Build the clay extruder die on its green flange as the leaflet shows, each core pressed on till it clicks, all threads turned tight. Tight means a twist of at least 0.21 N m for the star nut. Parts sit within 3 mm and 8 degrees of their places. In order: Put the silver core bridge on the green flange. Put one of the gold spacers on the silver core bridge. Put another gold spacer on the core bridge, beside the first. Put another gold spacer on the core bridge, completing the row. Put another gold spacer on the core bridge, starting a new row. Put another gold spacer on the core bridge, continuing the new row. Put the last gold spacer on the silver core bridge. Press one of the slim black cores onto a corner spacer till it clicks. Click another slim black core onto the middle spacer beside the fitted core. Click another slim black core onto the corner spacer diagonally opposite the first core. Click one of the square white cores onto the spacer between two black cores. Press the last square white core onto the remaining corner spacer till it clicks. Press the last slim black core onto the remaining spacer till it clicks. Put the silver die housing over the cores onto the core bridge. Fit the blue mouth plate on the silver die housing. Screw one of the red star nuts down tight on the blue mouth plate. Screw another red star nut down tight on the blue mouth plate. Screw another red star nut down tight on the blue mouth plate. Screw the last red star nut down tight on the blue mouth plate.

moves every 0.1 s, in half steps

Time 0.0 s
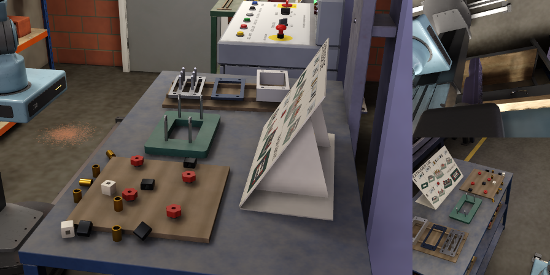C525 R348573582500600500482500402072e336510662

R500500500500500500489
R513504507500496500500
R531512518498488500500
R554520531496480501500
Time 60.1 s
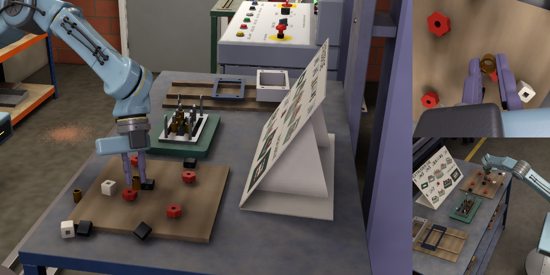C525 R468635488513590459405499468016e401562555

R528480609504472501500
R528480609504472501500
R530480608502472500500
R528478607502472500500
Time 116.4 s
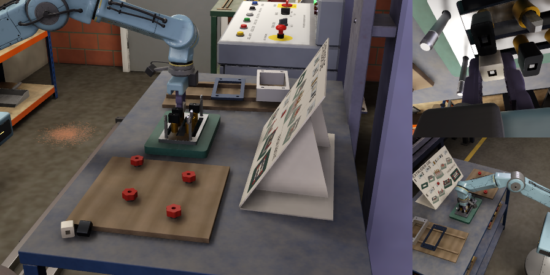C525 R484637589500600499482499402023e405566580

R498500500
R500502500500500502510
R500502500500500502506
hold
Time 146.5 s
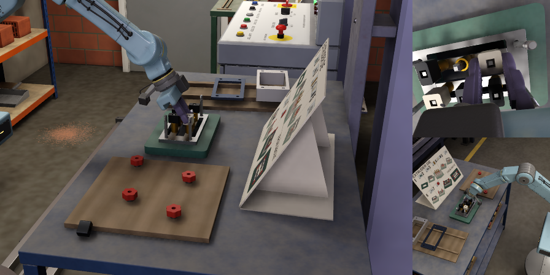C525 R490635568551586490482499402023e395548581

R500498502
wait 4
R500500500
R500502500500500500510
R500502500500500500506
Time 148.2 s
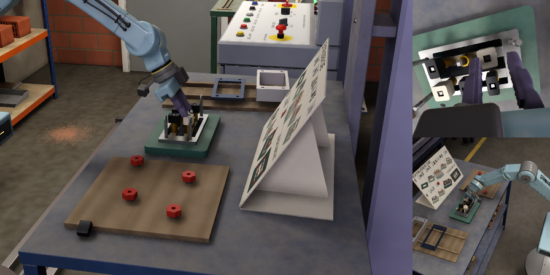C525 R488629564549586490477502403029e392545579

R461498405520534511500
R459510402520536511500
R460514400518538510500
R458514398516540510500
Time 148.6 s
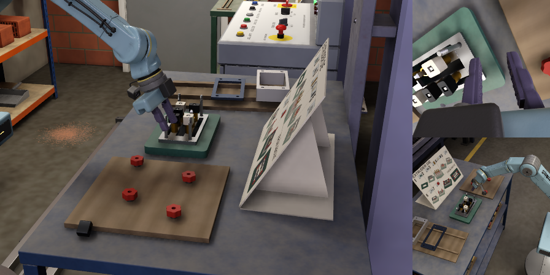C525 R479630543540591491451513414029e390543568

R457516395516540512500
R458516398516540512500
R460514398514540509500
R458514400514540511500
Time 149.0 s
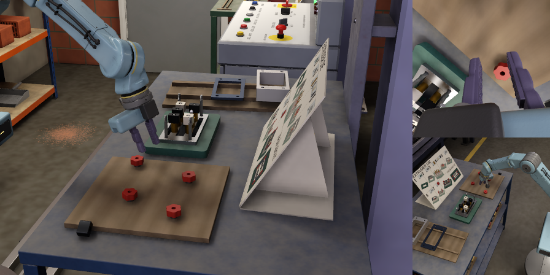C525 R470633521530595491426518435029e390545557

R458514398512540511500
R458516398510540511508
R458514398510542511500
R458516398510542511500
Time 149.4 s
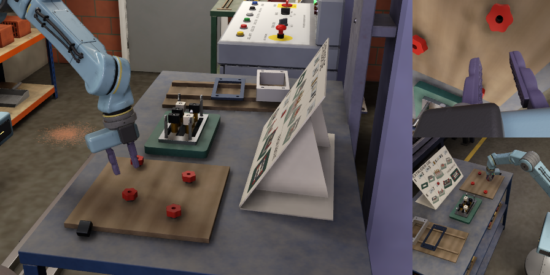C525 R460636499520598492409515462036e391551547

R458516398507542512500
R458514400506542512500
R460514400504542511500
R461514403504540509500
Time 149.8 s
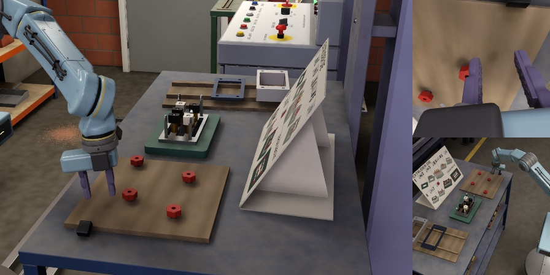C525 R451639476509599492401508494037e392561536

R469512423503532507500
R476508445501522506500
R488504473501512504500
hold
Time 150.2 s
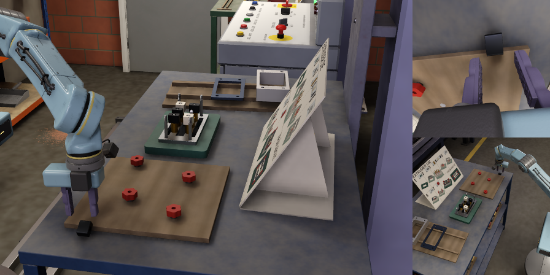C525 R445641464503600493401504512037e392569528

hold
hold
hold
R500500498489502502500
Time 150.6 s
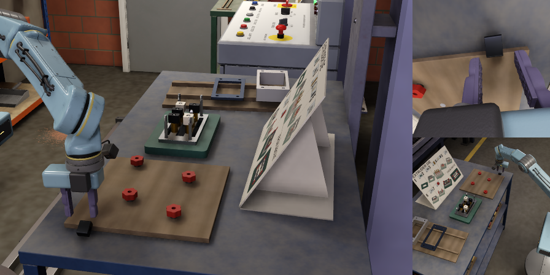C525 R445641464503600493401504512037e392569528

R499500498476504505493
R498502500463504510500
R497506497454506512500
R499514498456508510500
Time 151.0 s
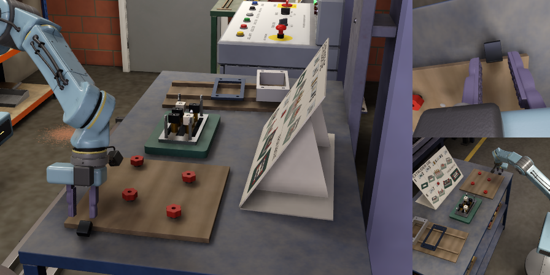C525 R445641463496595468401501515030e398567540

R498520500463506508500
R498532500478502505500
R500536500
R496526499
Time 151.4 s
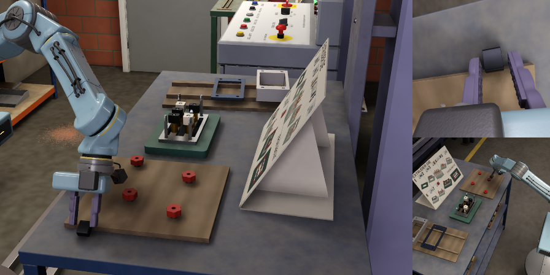C525 R445647463492588453401500517030e403571548

R496508501500502500470
hold
hold
hold
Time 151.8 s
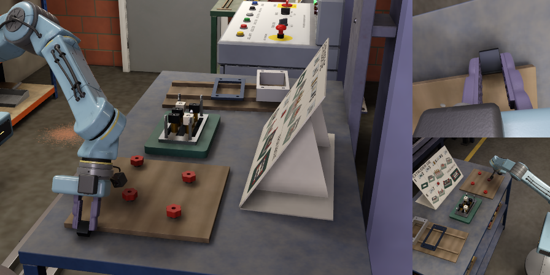C525 R444648463491588453402500518022e403571548

hold
hold
hold
hold
R500496500500498500500
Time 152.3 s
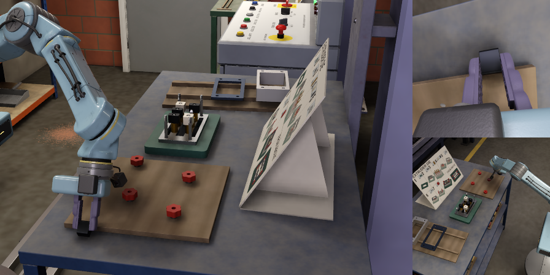C525 R444648463491588453402500518021e403571548

R499480504501496502500
R499466512505494505500
R502470537520478519500
R501486564535462533500
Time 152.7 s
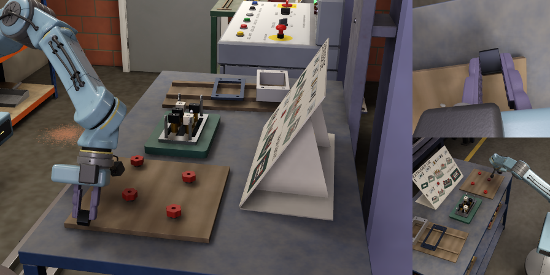C525 R444643467489590458401492509021e401567548

R501494576543452537500
R501498582547448536500
R501500582552446533500
R501500582553448527500
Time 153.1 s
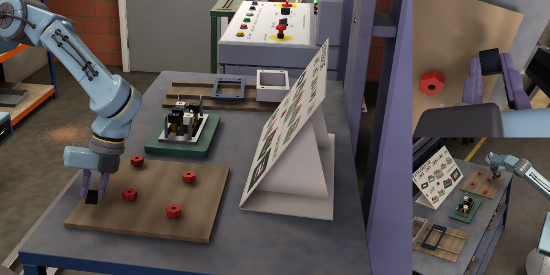C525 R445643484476596484411472466021e400567544

R499500582556448523500
R501502582557448520500
R502504581558450516500
R501506576555454511500
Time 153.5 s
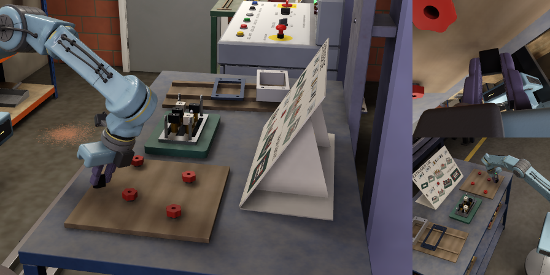C525 R445643502463592512435483425021e400571541

R499516555544466506500
R501526531526480504500
R501518515512492501500
R499506506504498501500
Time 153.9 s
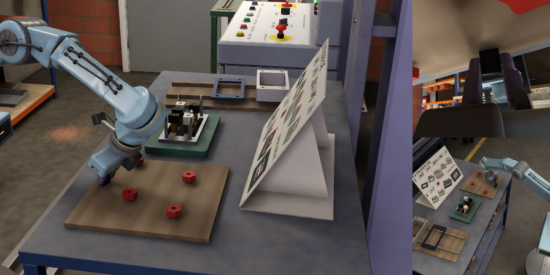C525 R445646510457587525450500413021e401576539

hold
R500504500
R500504500500500500510
R500502500500500500505
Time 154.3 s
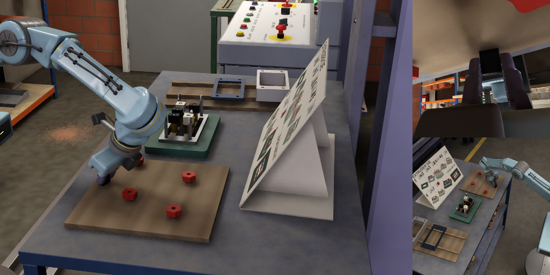C525 R445646510456586525450500413024e401576538

hold
R502496500
R501492502
R501478502500502498500
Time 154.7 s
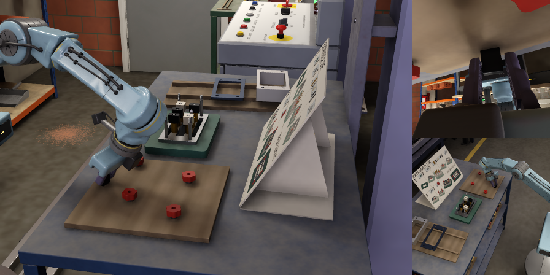C525 R445646511456586525450500413026e401576539

R500464500499508498500
R500466498500530492500
R501480496503552486500
R501488494506564485500
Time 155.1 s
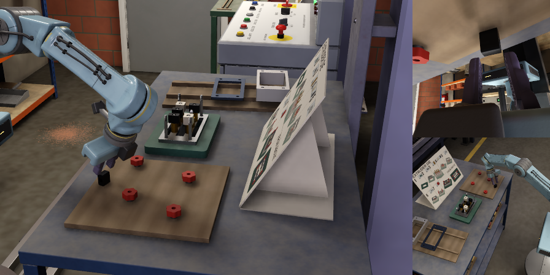C525 R446639510468589533433504426026e398569537

R503492497509568488500
R503494495514568491500
R503496495520568492505
R503496495526566496500e480484481
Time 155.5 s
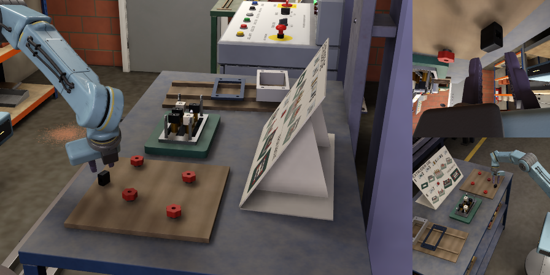C525 R446638509497586551406515469028e391562533

R503496495531564499500
R503496495534560502500
R502496492538558503500
R502496492542554506500
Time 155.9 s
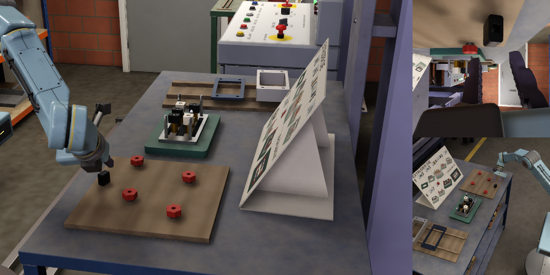C525 R447637508525571566403516519031e388561528

R501498494543548508500
R501498496537536507500
R501498496528524504500
R500498498516512502500
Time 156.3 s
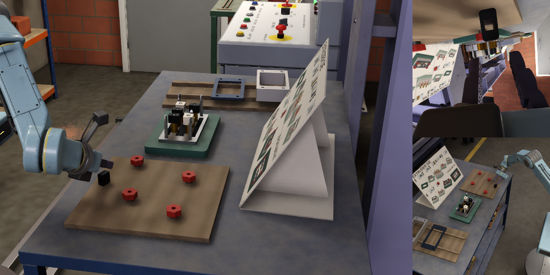C525 R447637507542553574413501549031e385563523

hold
R500500500500500500500
hold
hold
R498518501500500500492
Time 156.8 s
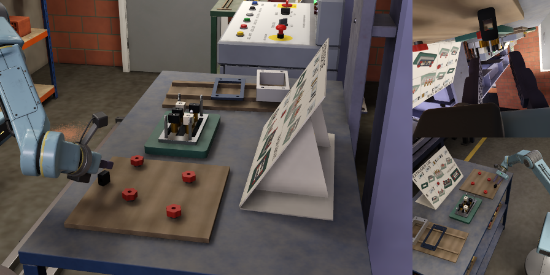C525 R447637507543551574413500550031e385563523

R495536503500502500500
R496544501
R498540501
R498526501
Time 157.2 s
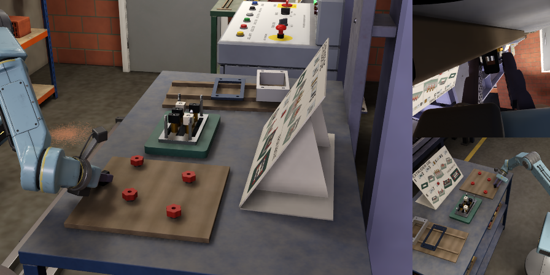C525 R446646507544551574414500551023e387567521

R498510501500500500477
hold
R498500501
hold
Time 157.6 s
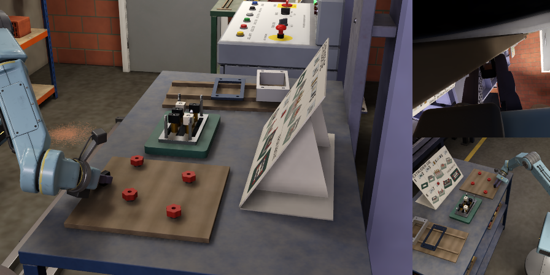C525 R446646508544551574414500551015e387567521

hold
hold
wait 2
R500494500
R500478500
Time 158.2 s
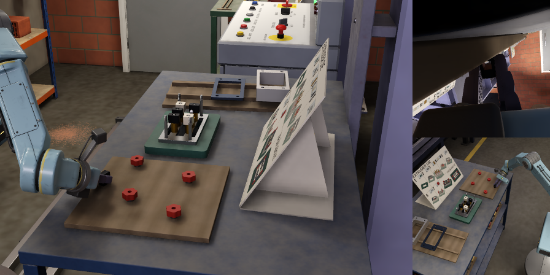C525 R446646508544551574414500551015e387567521

R501458502496498499500
R514444520484494490500
R527442541470486479500
R539454563458478470500
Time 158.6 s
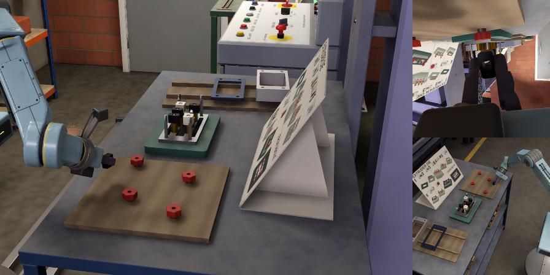C525 R449635512544556570412513545015e385557528

R546468575447472463500e505440585
R553478582439468461500
R554480585437464463500
R553482582438462467500
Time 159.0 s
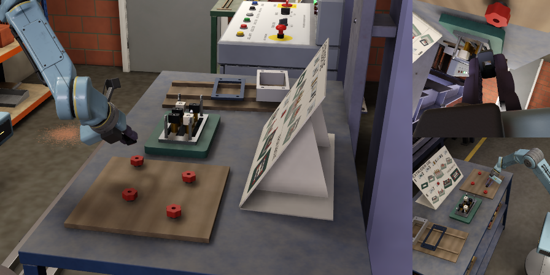C525 R460630529547571553414550509015e386546546

R555482583437460469500
R555482583437460473500
R553482582436458477500
R552482584435456481500
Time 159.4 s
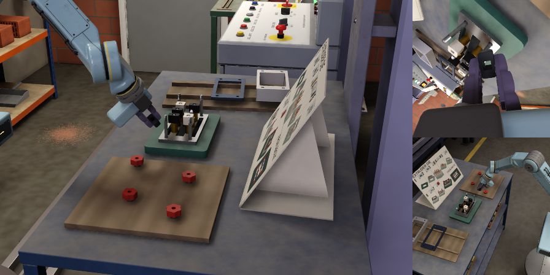C525 R472626547549581531431558457015e386540564

R554482585434454483500
R555482583433452486500
R555486581432452490500
R555496581435454495500
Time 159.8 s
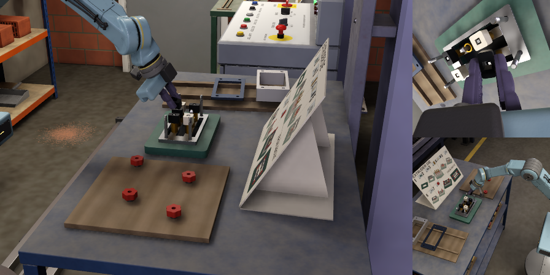C525 R484622565550586507460530413015e388541583

R548510575441458498500
R534528549459472501500
R517538524480486499500
R507526506492496500500
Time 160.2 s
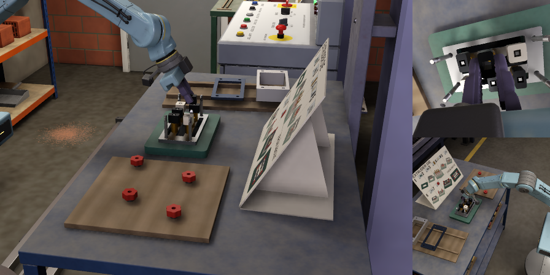C525 R492627576551586491482501402015e393549597

R500510502
hold
hold
hold
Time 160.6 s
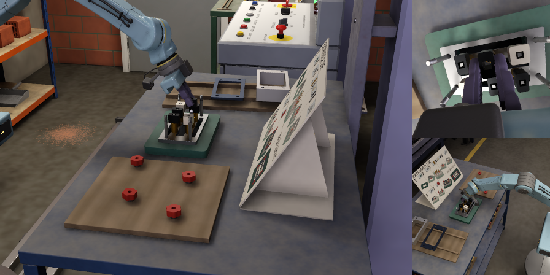C525 R492628576551586490482500402015e393550598

hold
R500512498
R499524498
R499532498
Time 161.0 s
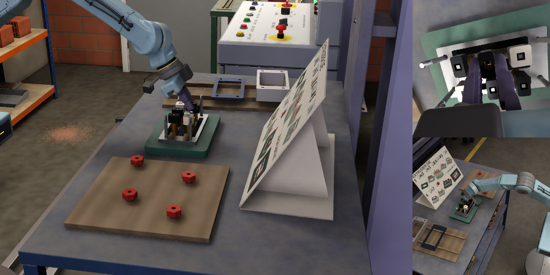C525 R492631576550586490482500402015e394551598

R500530500e509514504
R502526499e507514506
R502516499
R502508499
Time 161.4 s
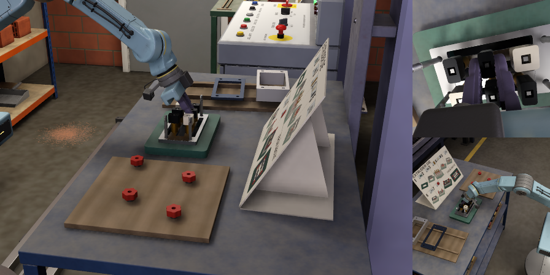C525 R492635576551586490482500402015e395553598

hold
hold
R504516499
R506522499
R508524500
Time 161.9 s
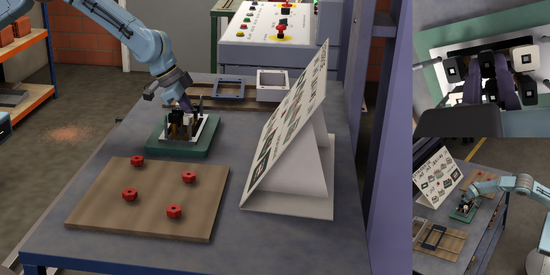C525 R492636576551586490482500402015e396553598

R508524500500498500500
hold
hold
R504510499
R502500500
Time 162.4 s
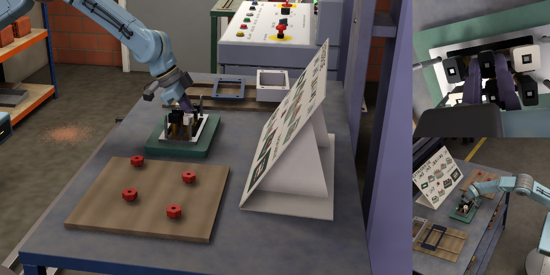C525 R492636576551585490482499402015e396553598

R500498500
hold
hold
hold
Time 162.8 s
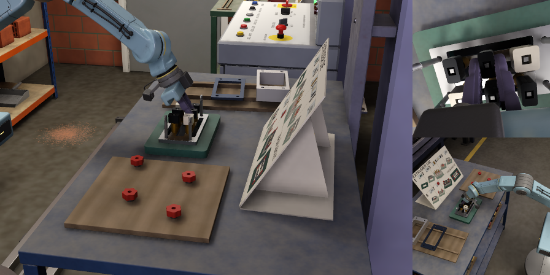C525 R492635576551585491482500402015e395553598

hold
hold
hold
R500496500
R500492500
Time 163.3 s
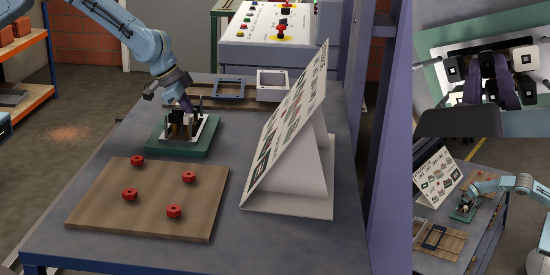C525 R492635576551585491482500402015e395552598

R500492500
hold
R502500500
R502504500
R500508500
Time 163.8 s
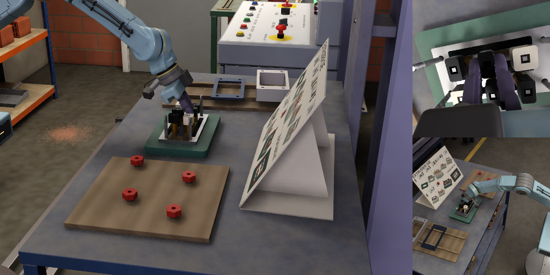C525 R492634576551586491482500402015e395552598

R502512499
hold
hold
R504514499
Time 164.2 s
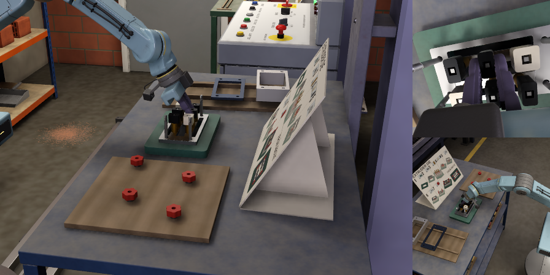C525 R492635576551585491482500402015e395553598

R506522499
R506524499
hold
hold
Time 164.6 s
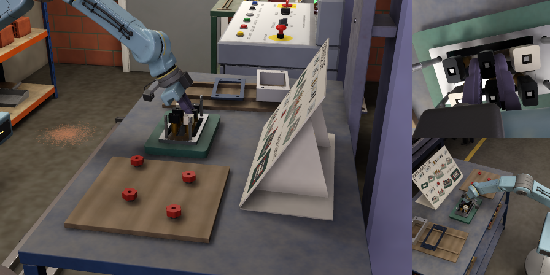C525 R492636576551585490482499402015e396553598

R504514499
R502506500
R500502500
R500498500
hold
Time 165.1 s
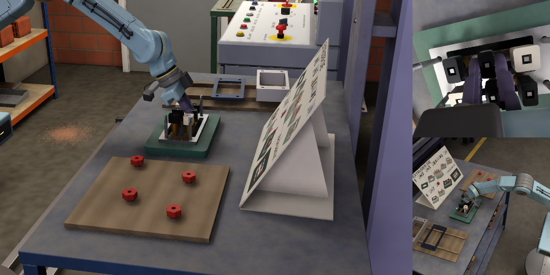C525 R492636576551585490482499402015e395553598

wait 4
R500500500
R502502500502500500510
R502504500502500500506
hold
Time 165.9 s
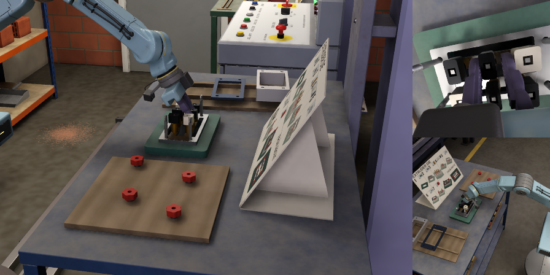C525 R492636576551585491482500402021e396553598

hold
R498500500
R500498500
R500492502
R500476502
